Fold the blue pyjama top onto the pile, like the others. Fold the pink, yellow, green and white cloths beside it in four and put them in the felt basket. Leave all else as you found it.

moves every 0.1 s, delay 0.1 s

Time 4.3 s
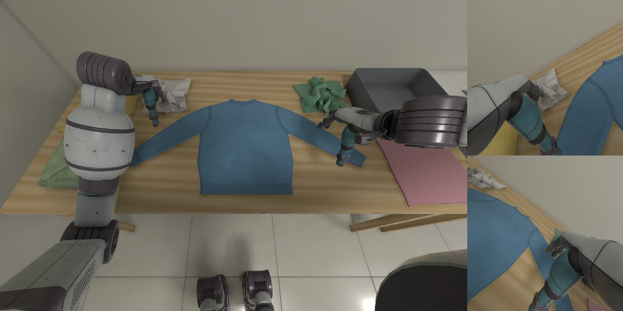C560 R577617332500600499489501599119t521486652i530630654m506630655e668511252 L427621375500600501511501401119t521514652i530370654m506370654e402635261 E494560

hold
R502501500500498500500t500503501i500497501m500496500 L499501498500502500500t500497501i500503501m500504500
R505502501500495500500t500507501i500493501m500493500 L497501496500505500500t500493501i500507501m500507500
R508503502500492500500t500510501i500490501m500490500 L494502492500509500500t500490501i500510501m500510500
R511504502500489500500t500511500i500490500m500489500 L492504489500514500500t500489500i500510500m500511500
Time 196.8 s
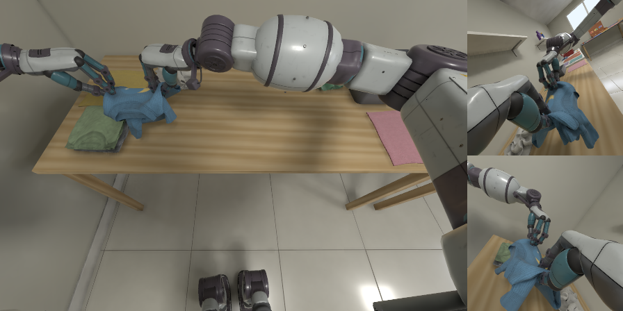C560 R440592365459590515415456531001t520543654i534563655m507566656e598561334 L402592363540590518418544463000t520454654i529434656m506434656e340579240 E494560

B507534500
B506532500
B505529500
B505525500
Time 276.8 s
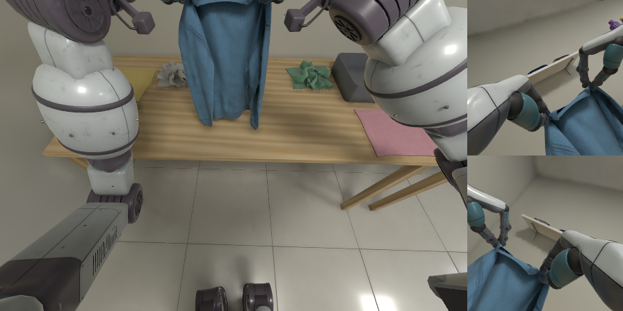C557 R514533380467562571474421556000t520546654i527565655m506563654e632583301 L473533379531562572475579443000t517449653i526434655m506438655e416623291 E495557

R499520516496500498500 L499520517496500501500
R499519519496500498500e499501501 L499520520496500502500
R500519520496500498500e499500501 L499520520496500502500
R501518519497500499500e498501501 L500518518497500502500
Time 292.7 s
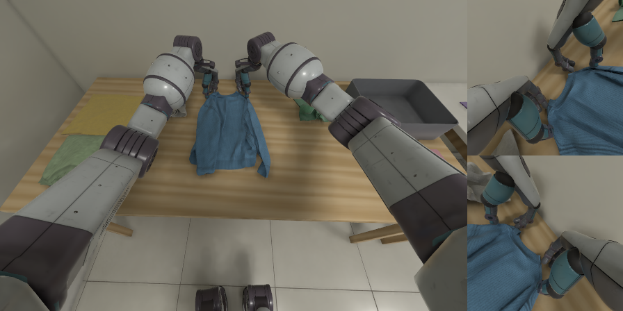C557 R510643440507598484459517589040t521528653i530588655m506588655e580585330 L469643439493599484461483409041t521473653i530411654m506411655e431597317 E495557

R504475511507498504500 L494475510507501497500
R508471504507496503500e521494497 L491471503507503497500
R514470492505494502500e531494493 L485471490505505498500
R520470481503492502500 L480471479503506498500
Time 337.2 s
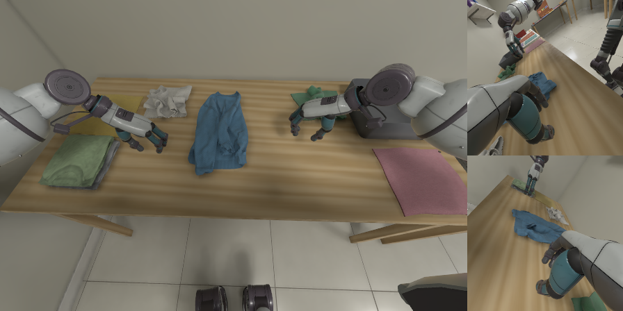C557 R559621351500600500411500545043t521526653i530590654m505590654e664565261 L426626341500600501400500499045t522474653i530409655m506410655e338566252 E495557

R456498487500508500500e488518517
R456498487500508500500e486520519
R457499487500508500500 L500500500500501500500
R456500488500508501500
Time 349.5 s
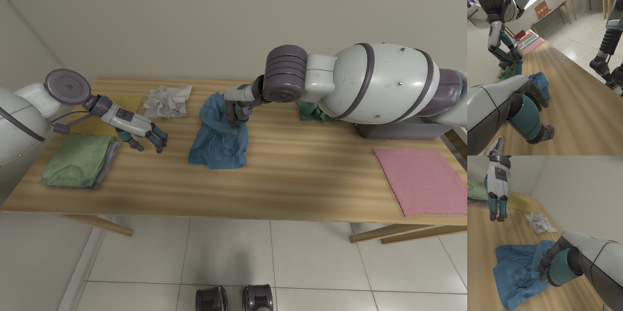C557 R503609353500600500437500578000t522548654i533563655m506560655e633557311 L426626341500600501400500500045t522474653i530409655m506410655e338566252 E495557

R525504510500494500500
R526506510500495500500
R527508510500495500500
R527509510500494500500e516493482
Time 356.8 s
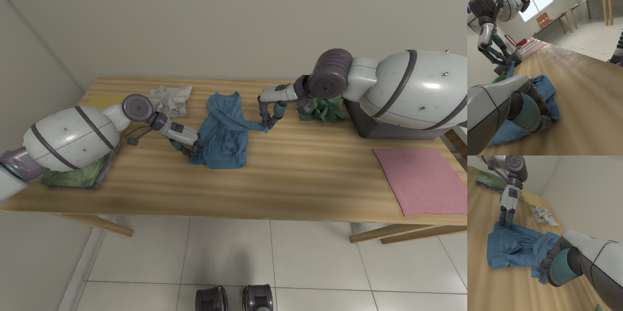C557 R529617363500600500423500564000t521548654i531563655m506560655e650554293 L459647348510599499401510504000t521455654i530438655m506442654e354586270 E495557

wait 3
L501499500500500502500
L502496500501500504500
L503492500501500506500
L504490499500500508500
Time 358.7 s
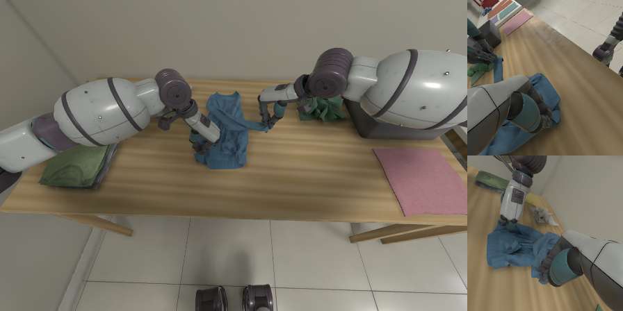C557 R529617363500600500423500564000t521548654i531563655m506560655e650554293 L469636347467595501406467504000t521455654i530438655m506442654e366578292 E495557

L512501499501500509500
L511502499500500509500
L511504500500500509500
L509506500501500509500
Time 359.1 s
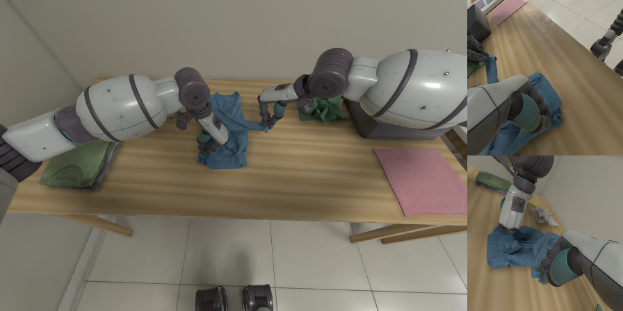C557 R529617363500600500423500564000t521548654i531563655m506560655e650554293 L474637346455589502411455504000t520455654i530439654m505441654e373577299 E495557

L508506499501500509500
L507507499500500509500
L506508499500500509500
L505508499500500509500
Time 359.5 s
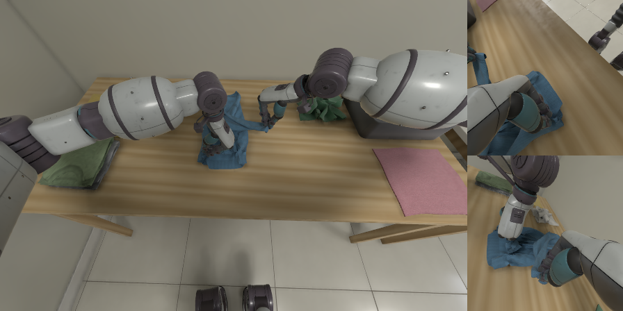C557 R529617363500600500423500564000t521548654i531563655m506560655e650554293 L476640346444583502418444503000t520455654i531439655m505441654e381578306 E495557

L504507500501501507500
L502505500501501505500
L501502500
L500500500500500501500
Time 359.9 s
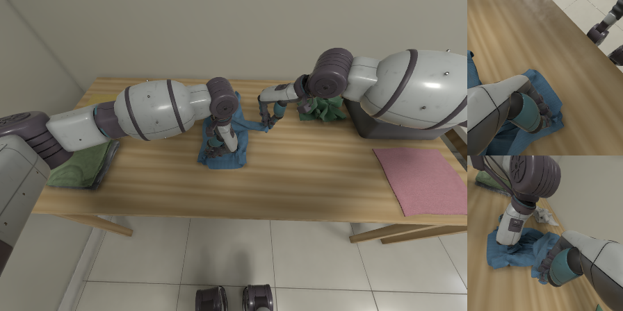C557 R529617363500600500423500564000t521548654i531563655m506560655e650554293 L477642346436577503423436504000t519454654i531439655m505441654e387578309 E495557

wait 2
Lt505470488
Lt504480492i499506497m501499498
L501499500t502501498i499489501m500488500
L502498500t502516499i499476500m500474501
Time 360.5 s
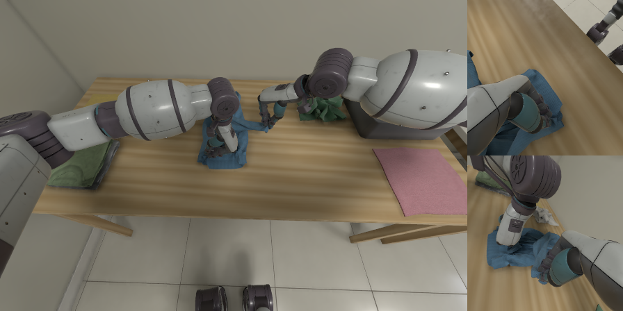C557 R529617363500600500423500564000t521548654i531563655m506560655e650554293 L477642346436577503424436504000t519454653i530438655m506439654e388578310 E495557

L502497500t502521500i499476500m500477500
L502498500
L502498500t500507500i500492499m500492500
L502498500t500501500i500497499m500496501
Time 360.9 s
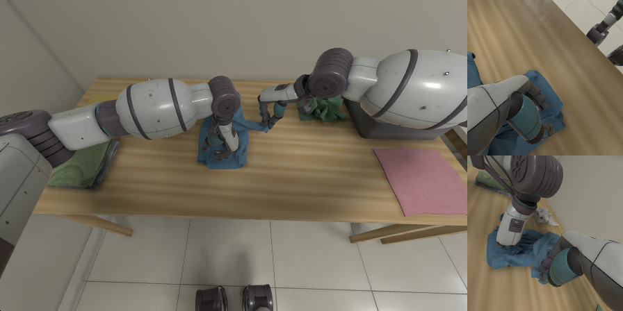C557 R529617363500600500423500564000t521548654i531563655m506560655e650554293 L478641346436577503424436504038t521473653i529413655m506415653e388578310 E495557

L502498501
L502498501
L502498500
hold
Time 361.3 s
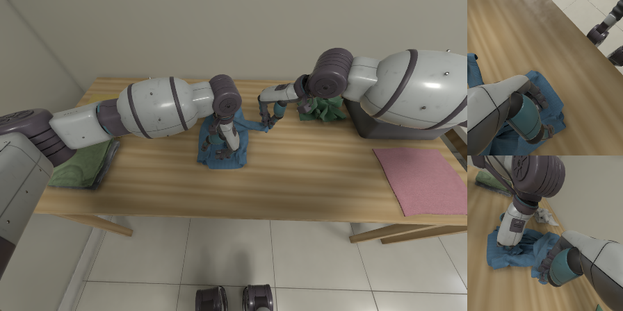C557 R529617363500600500423500564000t521548654i531563655m506560655e650554293 L479640346436577503424436504041t521473653i529412654m506412654e389577311 E495557

hold
hold
L502491500500500497500
L503480500500500493500
L502472501500499489500e483490493
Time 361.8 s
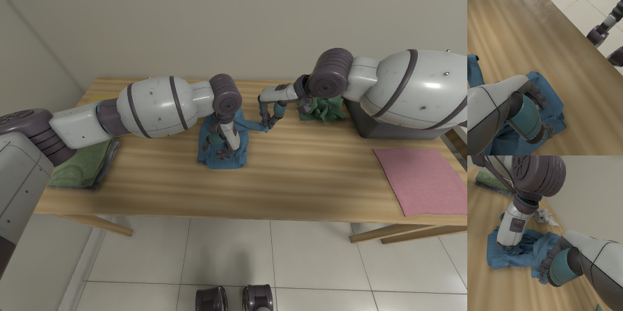C557 R529617363500600500423500564000t521548654i531563655m506560655e650554293 L479639346437578503423437504041t521473653i529411654m506412654e388577311 E495557

L497471501500498486500
L487472502501496485500
L477476503501494486500
L467479505501493486500
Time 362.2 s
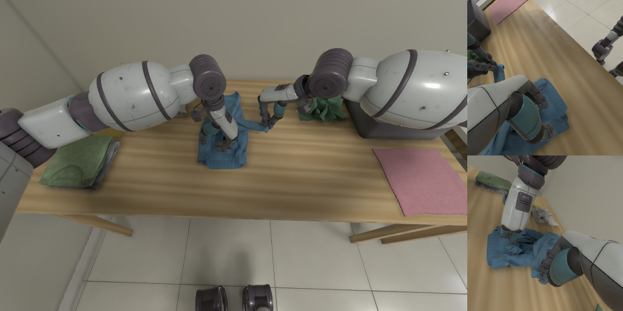C557 R529617363500600500423500564000t521548654i531563655m506560655e650554293 L479627347452588503412452501041t521473653i529411654m506412654e379574305 E495557

L461482506502493486500
L457487507502493486500
L456491508502493486500
L458496509501491489500e465493459
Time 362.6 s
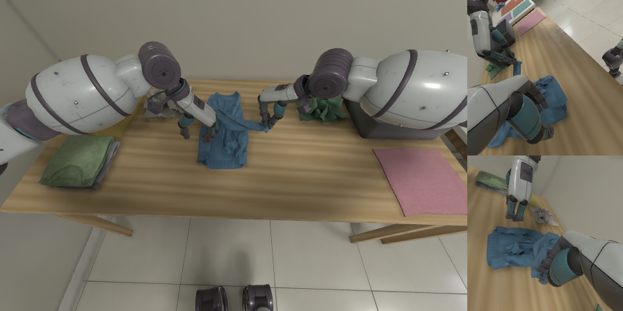C557 R529617363500600500423500564000t521548654i531563655m506560655e650554293 L465620349471596501405472491041t521473653i529411654m506412654e361572289 E495557

L460499510501488493500
L461501511501486495500
L460501512501485495500
L458501513501486495500
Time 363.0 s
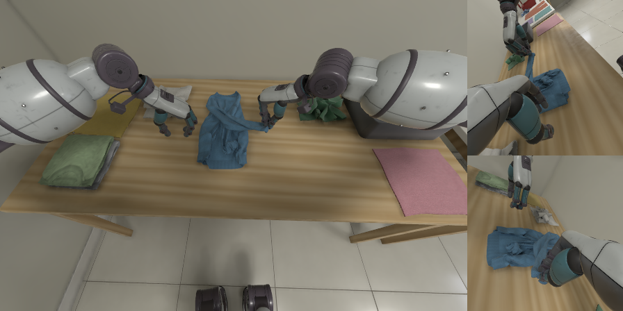C557 R529617363500600500423500564000t521548654i531563655m506560655e650554293 L448618353484599500405484474041t521473653i529411654m506412654e349570273 E495557

L457501515502486495500
L456501516502486495500
L456501517502486495500e487491476
L454502518501486495500e488490478
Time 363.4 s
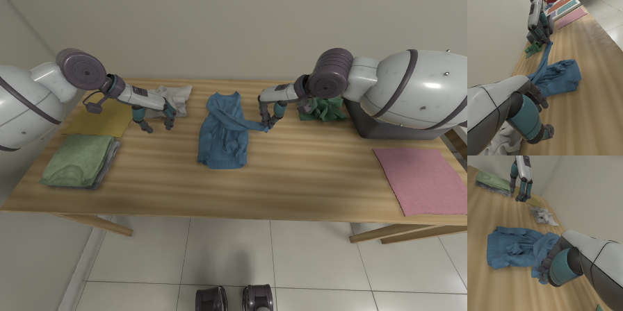C557 R529617363500600500423500564000t521548654i531563655m506560655e650554293 L430619359492600499411492454041t521473653i529411654m506412654e342567261 E495557

L455502518501486496500e490491481
L462502516502489497500
L473501512502492497500
L485501506
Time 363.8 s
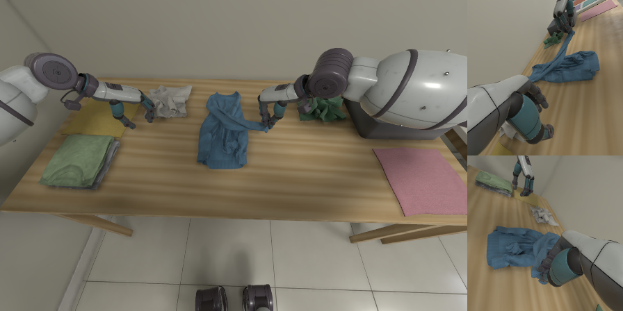C557 R529617363500600500423500564000t521548654i531563655m506560655e650554293 L412619367499600500421499438041t521473653i529411654m506412654e338564253 E495557

hold
L500500500
hold
R499499500
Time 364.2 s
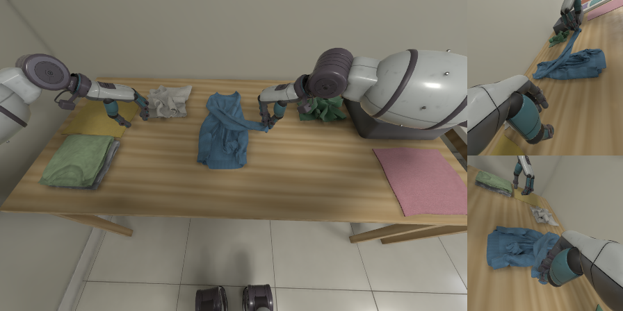C557 R529617363500600500423500564000t521548654i531563655m506560655e650554293 L408620368500600500424500435041t521473653i529411654m506412654e337563252 E495557

R495497499
R490494498
R484491496
R479489494e490497514
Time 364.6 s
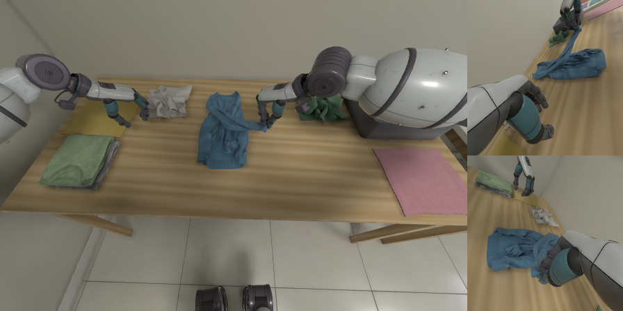C557 R527616362500600500423500564000t521548654i531563655m506560655e649554294 L408620368500600500424500435041t521473653i529411654m506412654e337563252 E495557

R477489493
R477489494
R478491493
R477492492
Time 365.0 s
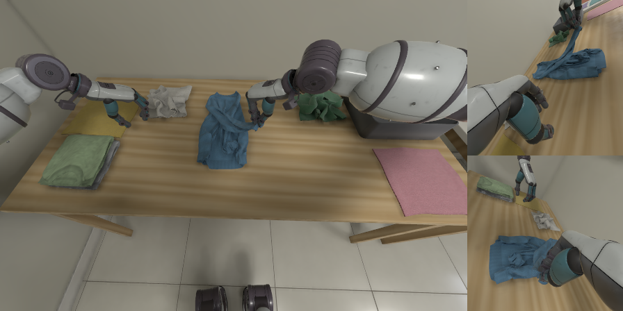C557 R518611360500600500423500564000t521548654i531563655m506560655e645553300 L408620368500600500424500435041t521473653i529411654m506412654e337563252 E495557

R477494492
R478496493
R478498492e485500515
R478499492
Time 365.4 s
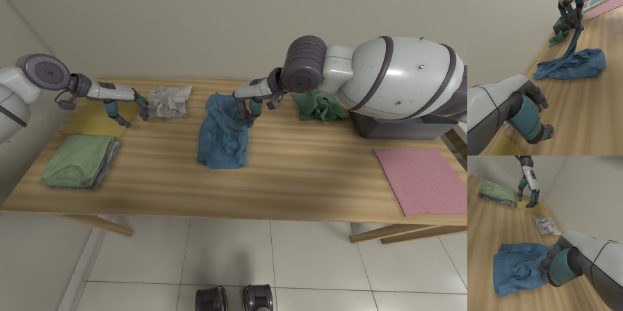C557 R508609356500600500423500564000t521548654i531563655m506560655e639555306 L408620368500600500424500436041t521473653i529411654m506412654e337563252 E495557

R477500491
R476502490
R476503490
R476504490
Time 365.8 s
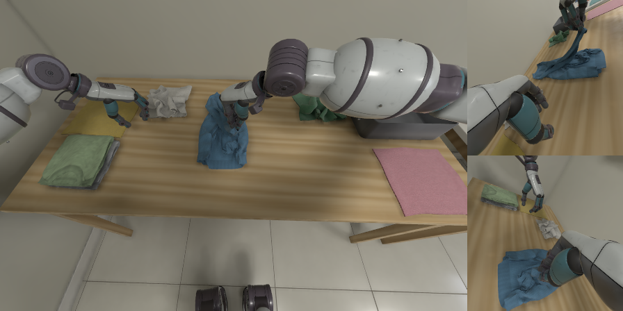C557 R498609352500600500423500564000t521548654i531563655m506560655e632556313 L408620368500600500424500436041t521473653i529411654m506412654e337563252 E495557

R476506489
R476507489e480506514
R477507489
R478507489
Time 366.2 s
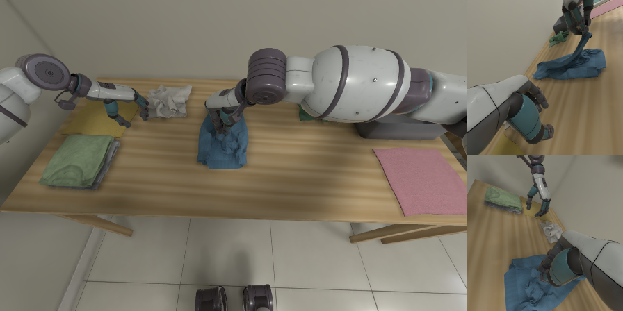C557 R488611348500600500423500564000t521548654i531563655m506560655e623559318 L408620368500600500424500436041t521473653i529411654m506412654e337563252 E495557

R480508488
R481509488
R483509488
R484511488
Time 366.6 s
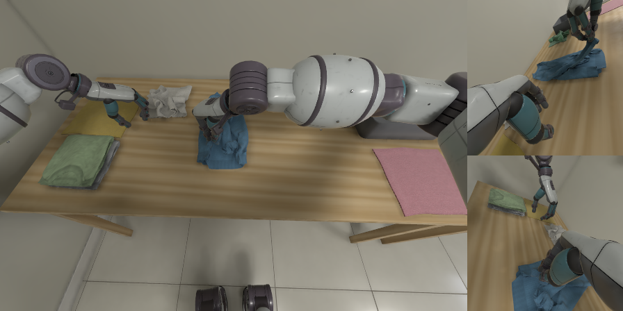C557 R479614343500600501423500564000t521548654i531563655m506560655e616563323 L408620368500600500424500436041t521473653i529411654m506412654e337563252 E495557

R484513487e486509506
R485516487
R487518487
R489521487
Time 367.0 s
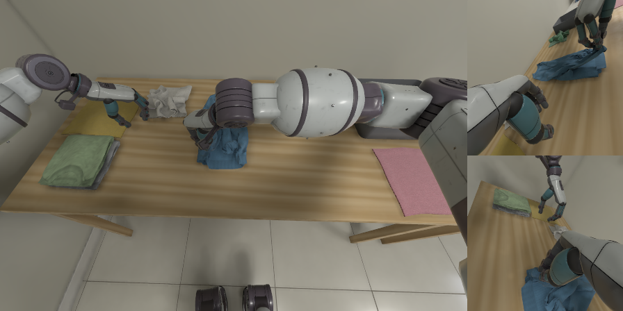C557 R473620338500600501423500564000t521548654i531563655m506560655e609568325 L408620368500600500424500436041t521473653i529411654m506412654e337563252 E495557

R493522489
R497523491
R503525493e503512493
R507525494
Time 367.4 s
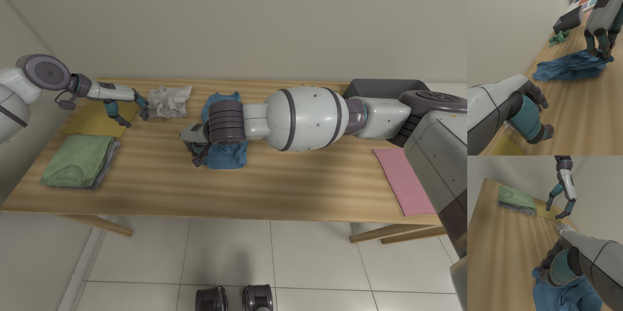C557 R470629333500600501423500564000t521548654i531563655m506560655e606575324 L408620368500600500424500436041t521473653i529411654m506412654e337563252 E495557

R508516499
R507503504
R506491513
R505485520499500500500
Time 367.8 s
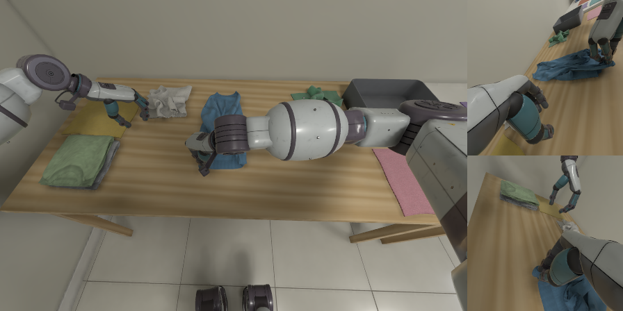C557 R472636332500600501423499564000t521548654i531563655m506560655e609578322 L408620368500600500424500436041t521473653i529411654m506412654e337563252 E495557

R504488524
R503496524
R502501524e501493503
R501502525e500493503
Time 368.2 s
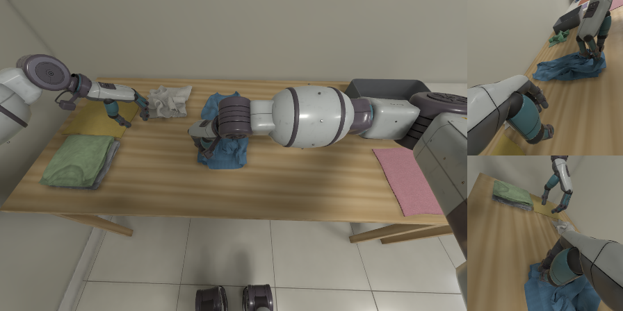C557 R474632341500600500423500564000t521548654i531563655m506560655e610574323 L408620368500600500424500435041t521473653i529411654m506412654e337563252 E495557

R501506524e499497502
R501510521
R501512515
R500510510
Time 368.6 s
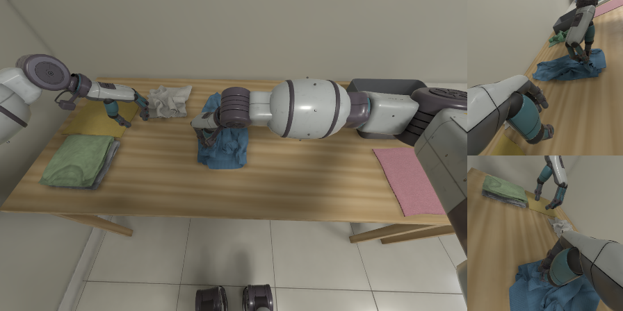C557 R474634351500600499423501564000t521548654i531563655m506560655e610572324 L408620368500600500424500435041t521473653i529411654m506412654e337563252 E495557

R500506505
hold
hold
hold
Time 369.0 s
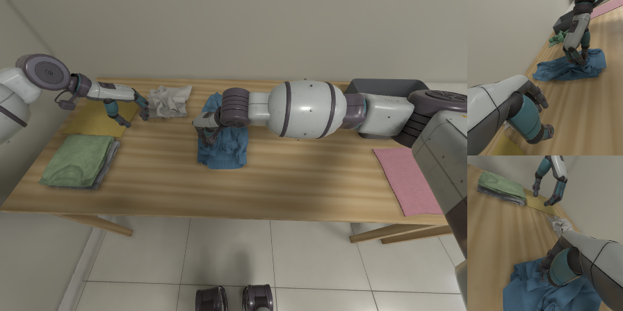C557 R474637354500600500423500564000t521548654i531563655m506560655e609573323 L408620368500600500424500436041t521473653i529411654m506412654e337563252 E495557

Rt504531487m501491495
Rt503519492i498489495m500500497
Rt501497498i499510501m500515500
R500500501t501482499i499521500m500522501
Rt502478500i500523499m500518500
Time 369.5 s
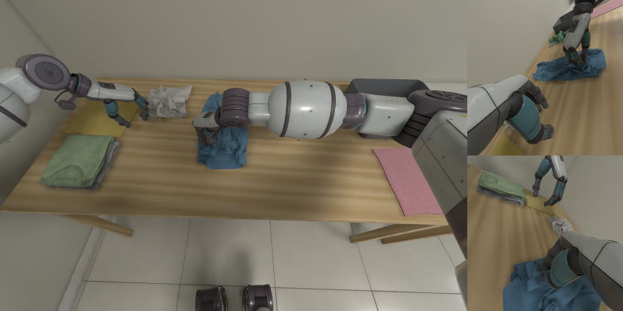C557 R474637354500600500423500564000t520548652i530568655m506568654e609573323 L408620368500600500424500435041t521473653i529411654m506412654e337563252 E495557

R500500500m500515500
Rt500493500i500507499
hold
hold
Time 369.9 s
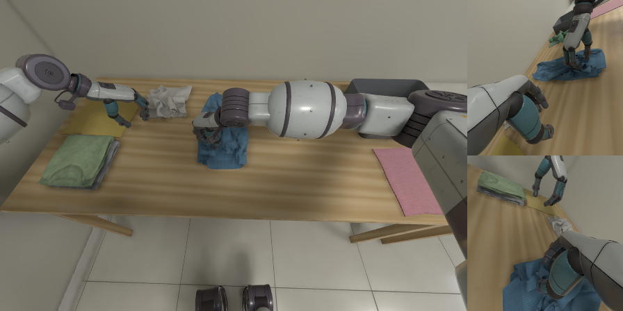C557 R474637354500600500423500564039t522528653i530588654m506587654e609573323 L408620368500600500424500435041t521473653i529411654m506412654e337563252 E495557

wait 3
R500499501
hold
R500499501
R500499501
hold
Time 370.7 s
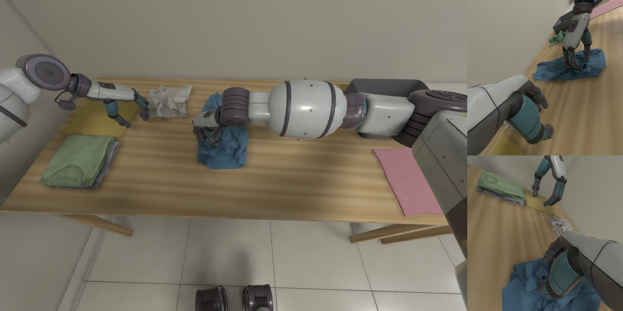C557 R474637354500600500423500564039t522528653i530587654m506587654e609573323 L408620368500600500424500436041t521473653i529411654m506412654e337563252 E495557

R500500501
R500500501
R500499501
hold
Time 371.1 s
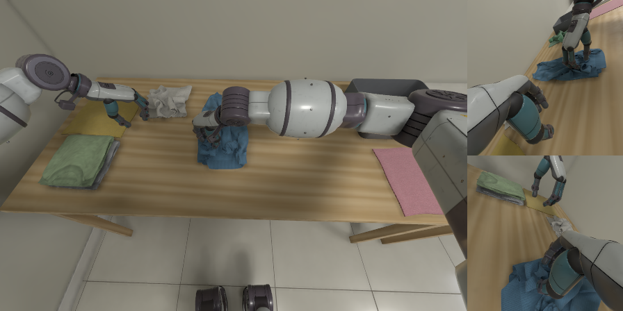C557 R474636355500600500423500564039t522528653i530587654m506587654e609573324 L408620368500600500424500436041t521473653i529411654m506412654e337563252 E495557

hold
hold
R500489501
R501477502
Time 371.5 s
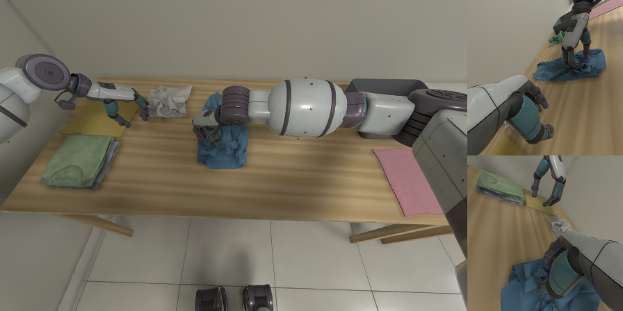C557 R474636355500600500423500564039t522528653i530587654m506587654e609573324 L408620368500600500424500435041t521473653i529411654m506412654e337563252 E495557

R504469505500499500500e505480504
R508470508500498500500e507477503
R515476514500497500500
R523484518500495500500
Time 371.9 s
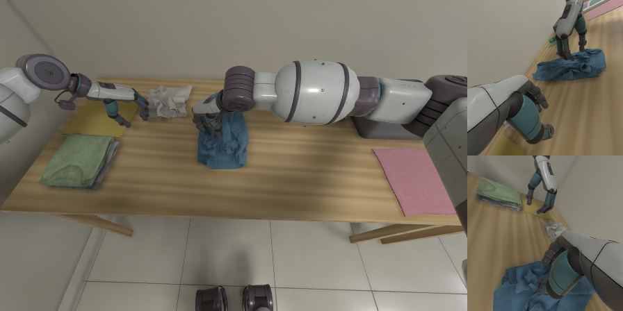C557 R477624358500600500422500563039t522528653i530587654m506587654e611566325 L408620368500600500424500436041t521473653i529411654m506412654e337563252 E495557

R533489524500495500500
R539490528500495500500
R544492531499495500500e527484484
R546493533500495500500e525485484
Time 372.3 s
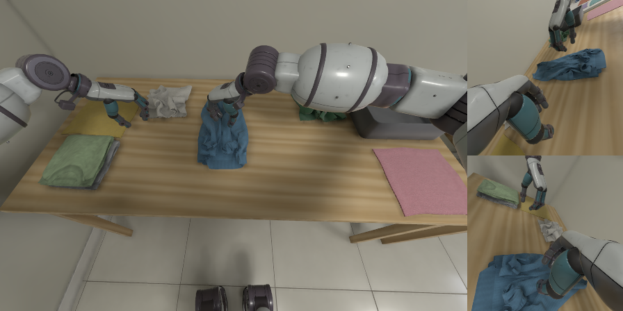C557 R491619368500600500417500556039t522528653i530587654m506587654e621559320 L408620368500600500424500435041t521473653i529411654m506412654e337563252 E495557

R544495534500495500500e521489486
R541499533499495500500e515494489
R537499534500495500500e509497493
R533499534500495500500e505497496
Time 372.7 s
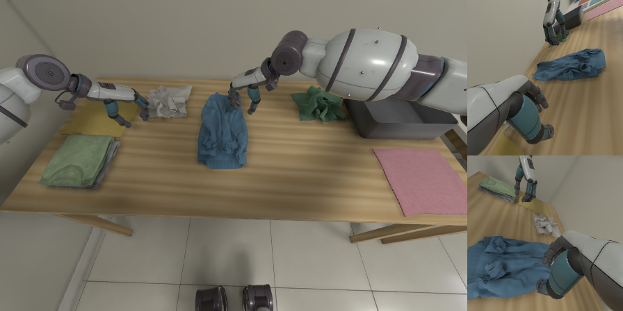C557 R509617383500600500413500550039t522528653i530587654m506587654e630555315 L408620368500600500424500435041t521473653i529411654m506412654e337564252 E495557

R531501534500495500500
R530500535500495500500
R530503535500495499500
R529503537500495499500
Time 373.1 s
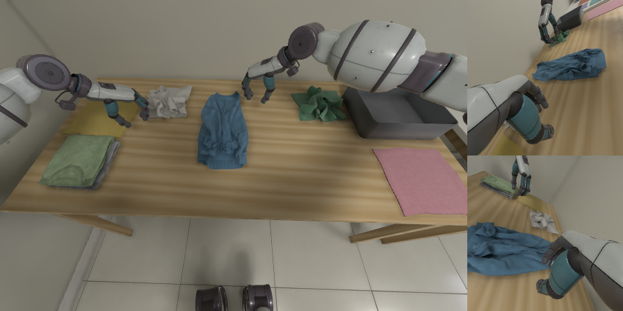C557 R522618398499600499410500543039t522528653i530587654m506587654e631555314 L408620368500600500424500435041t521473653i529411654m506412654e337563252 E495557

R528504538501495500500
R525504538501495500500e487503510
R520504531500496499500e486500511
R514503523500497499500
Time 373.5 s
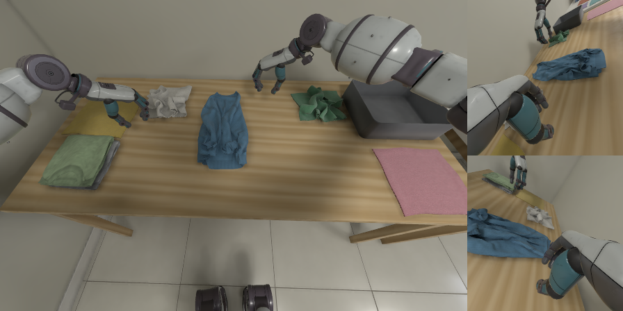C557 R534619414499600500406499535039t522528653i530587654m506587654e626557317 L408620368500600500424500436041t521473653i529411654m506412654e337563252 E495557

R507502512
hold
hold
hold
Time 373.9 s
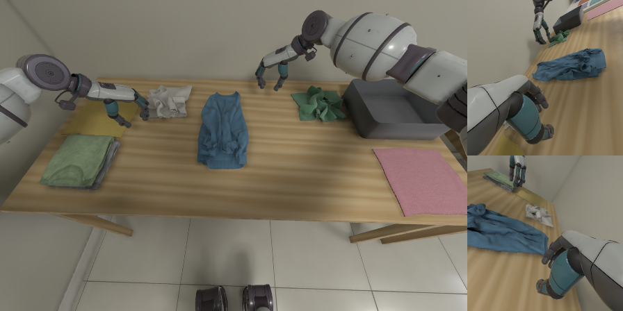C557 R536620418500600500406500533039t522528653i530587654m506587654e623558319 L408620368500600500424500436041t521473653i529411654m506412654e337563252 E495557

R498500502 L507500506
R495501505501500501500 L516500513500502500500
R492502508501500502500 L525501520500503500500
R491503509501499502500 L530502525500504500500
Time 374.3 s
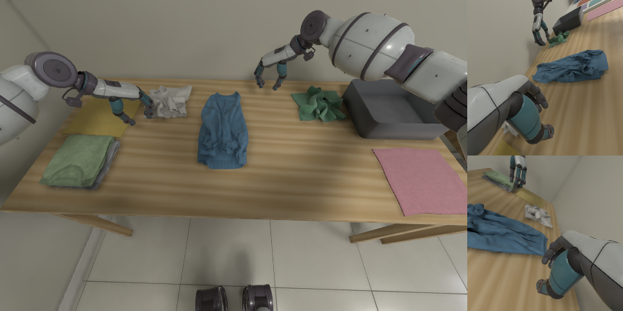C557 R535620420499600501406499534039t522528653i530587654m506587654e622558320 L412620372500600500422500437041t521473653i529411654m506412654e339565256 E495557

R490503509501499502500 L533501528500504500500
R489503508501499502500 L533500528500505500500
R489503508501500502500 L532501528500505501500e523508536
R489503508501500503500 L531502528500504501500e523505535
